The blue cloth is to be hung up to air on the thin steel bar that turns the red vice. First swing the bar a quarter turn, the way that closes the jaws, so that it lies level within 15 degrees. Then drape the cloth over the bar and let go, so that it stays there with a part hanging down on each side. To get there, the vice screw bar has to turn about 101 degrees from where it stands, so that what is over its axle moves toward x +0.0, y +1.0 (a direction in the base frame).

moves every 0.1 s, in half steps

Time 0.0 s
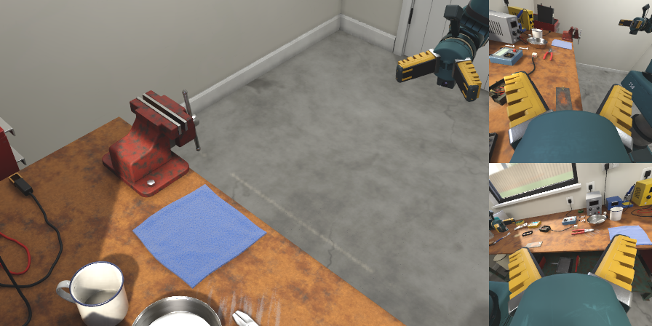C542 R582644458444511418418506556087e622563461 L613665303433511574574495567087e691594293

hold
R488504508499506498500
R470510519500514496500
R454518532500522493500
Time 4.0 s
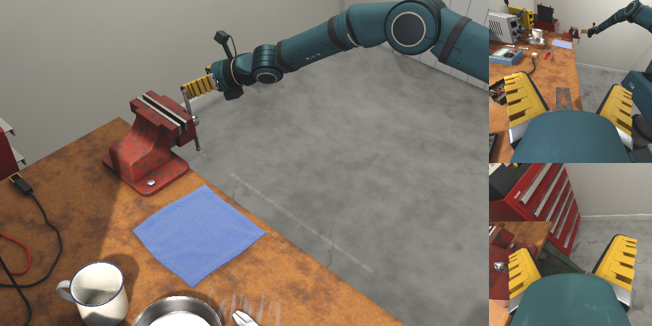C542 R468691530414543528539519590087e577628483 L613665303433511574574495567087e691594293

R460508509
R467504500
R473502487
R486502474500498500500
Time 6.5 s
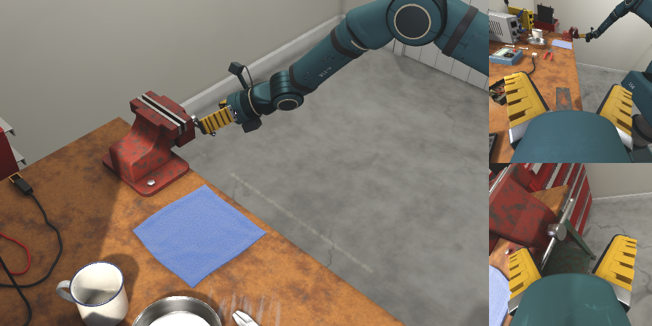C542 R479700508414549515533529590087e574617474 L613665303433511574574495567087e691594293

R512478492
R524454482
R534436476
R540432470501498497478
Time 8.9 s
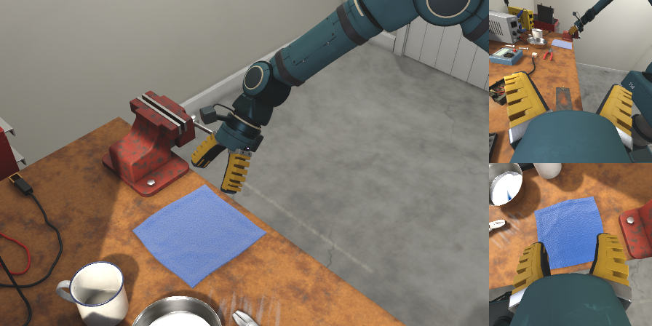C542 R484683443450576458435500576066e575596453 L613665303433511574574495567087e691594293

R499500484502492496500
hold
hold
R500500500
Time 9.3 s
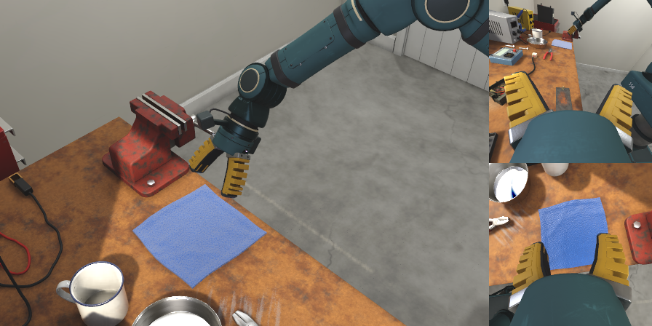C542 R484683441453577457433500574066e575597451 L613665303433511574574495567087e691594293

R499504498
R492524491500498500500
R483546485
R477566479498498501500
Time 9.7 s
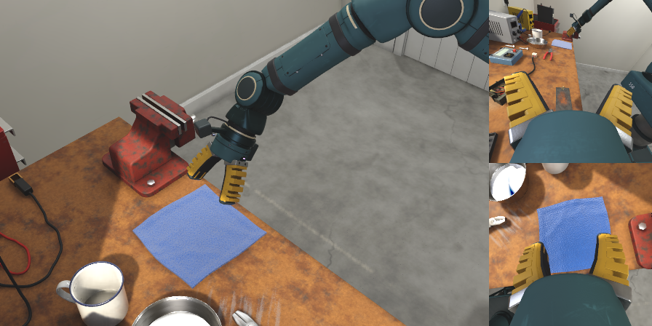C542 R482689439453577456432500573066e572601451 L613665303433511574574495567087e691594293

R473574477499498503500
R475568480
R479558482500498500500
R483546485
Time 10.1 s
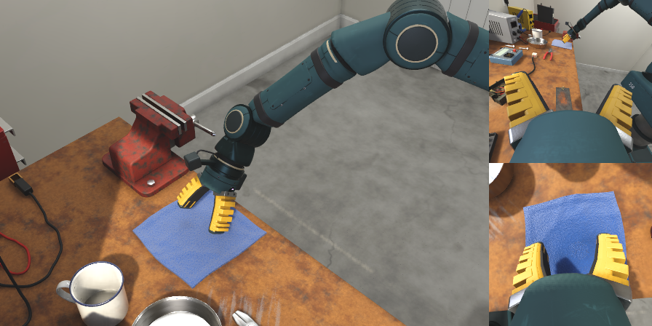C542 R477704434454577455431500572066e565614449 L613665303433511574574495567087e691594293

R488532489
R494516494
hold
hold
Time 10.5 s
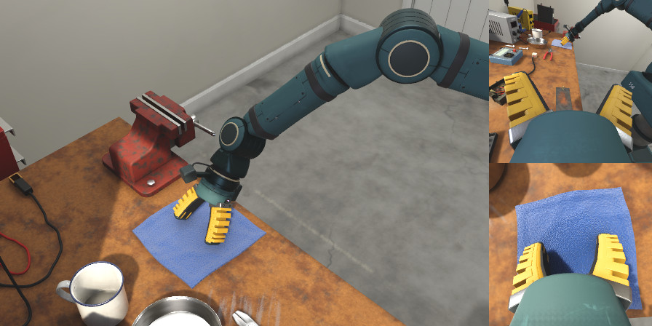C542 R475708433454576455430500572066e564618448 L613665303433511574574495567087e691594293

hold
R500502500
R499504498
R498504497
R496506498
hold
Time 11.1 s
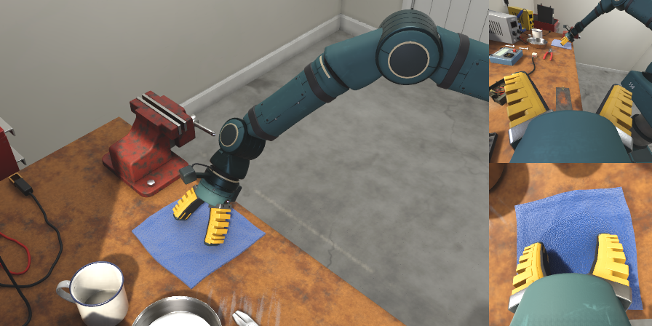C542 R474708432453576455431500572066e563619448 L613665303433511574574495567087e691594293

hold
R499506498
hold
R499506498500500500490
R499508498500500500490
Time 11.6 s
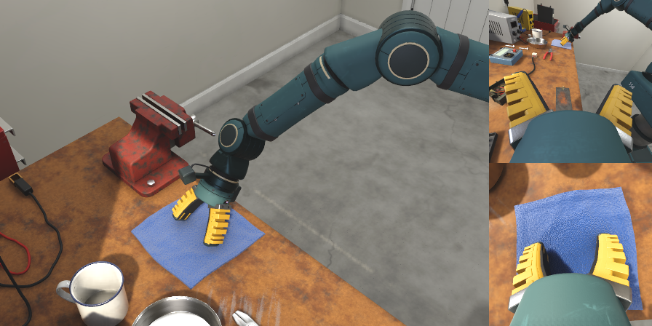C542 R474708432453576456431499572066e563619448 L613665303433511574574495567087e691594293

R501508497500500500490
hold
R499510498500500500490
R500510500499500498490
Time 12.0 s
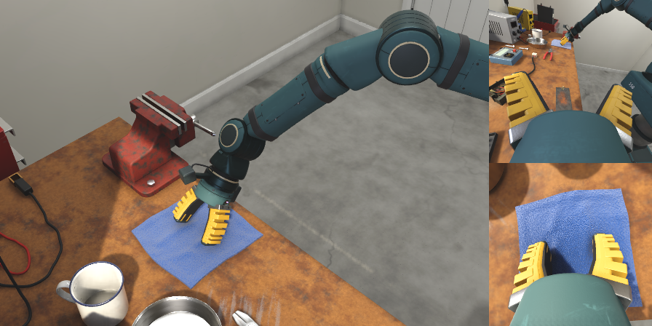C542 R474708432453576456431499572059e563619448 L613665303433511574574495567087e691594293

R500510500499500498490
hold
hold
R502512499502498499490
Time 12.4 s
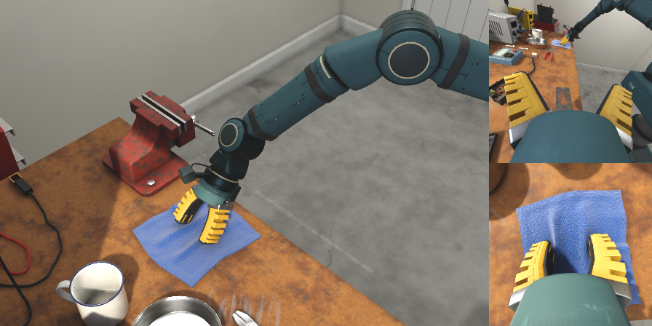C542 R474708432453576455431499572048e563619448 L613665303433511574574495567087e691594293

R502512499502498499490
R500512500499500498490
R500512500499500498490
R500512500500500500490
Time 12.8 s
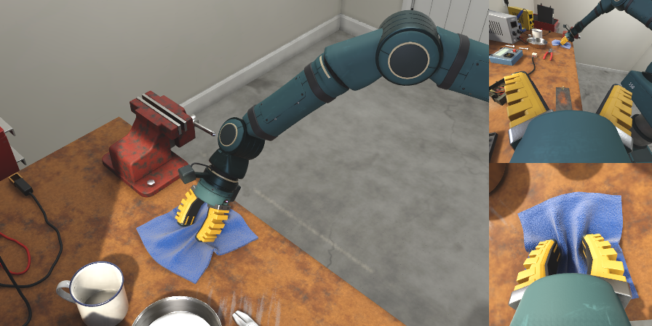C542 R474708432453576455430499572032e563619448 L613665303433511574574495567087e691594293

R502510499502500499490
R503510501501500497490
R500512500499500498490
R500512500500500500490
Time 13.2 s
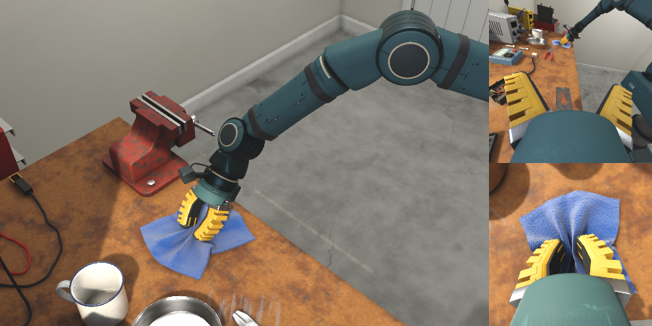C542 R474708432453576455430499572017e563619448 L613665303433511574574495567087e691594293

R502510499500500500490
R502510499499500498493
R500512500501500497494
hold
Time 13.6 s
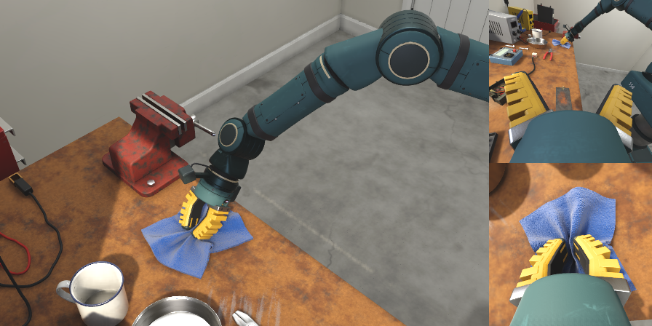C542 R474708432453576455430500572011e563619448 L613665303433511574574495567087e691594293

R501510502
R501510502500500500500
hold
R500512500
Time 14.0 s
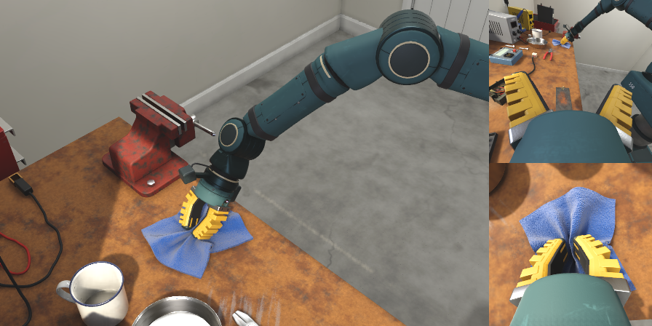C542 R474708432453576455430499572011e563619448 L613665303433511574574495567087e691594293

hold
R501510502
hold
R500512500
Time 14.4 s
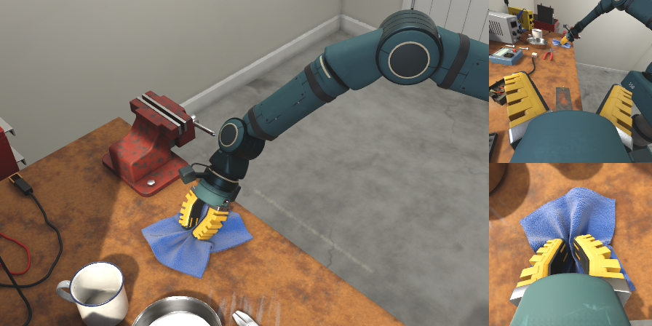C542 R474708432453576455431499572011e563619448 L613665303433511574574495567087e691594293

hold
hold
R501510502
hold
R500512500
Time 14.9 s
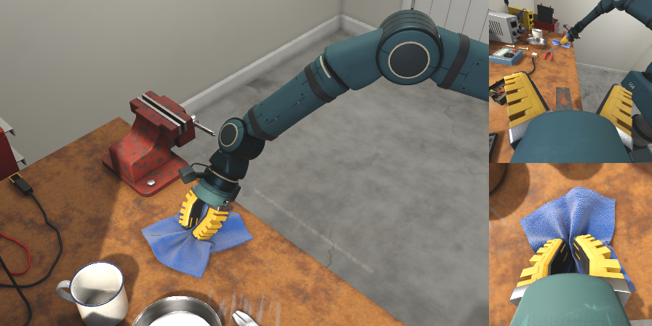C542 R474708432453576455431499572011e564619448 L613665303433511574574495567087e691594293

hold
hold
R503510501
hold
R500512500
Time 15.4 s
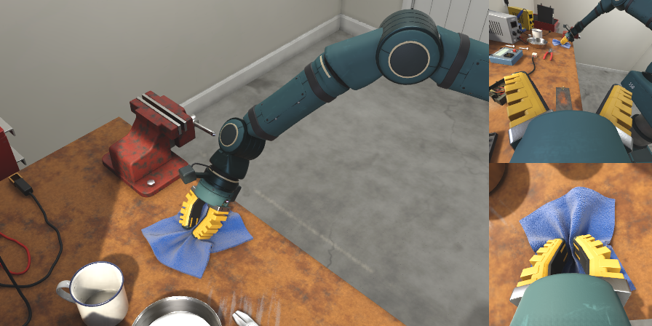C542 R474708432453576455431499572011e564619448 L613665303433511574574495567087e691594293

hold
hold
hold
hold
R502510499
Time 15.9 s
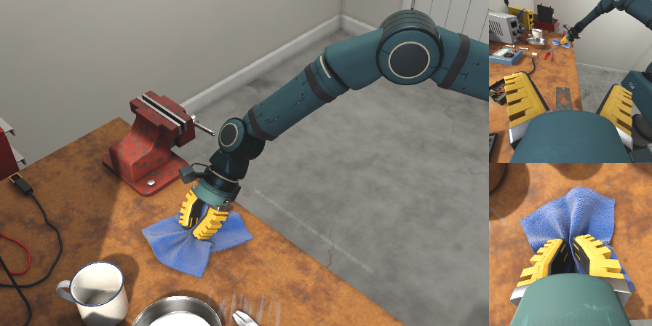C542 R474708432453576455431499572010e563619448 L613665303433511574574495567087e691594293

hold
hold
hold
hold
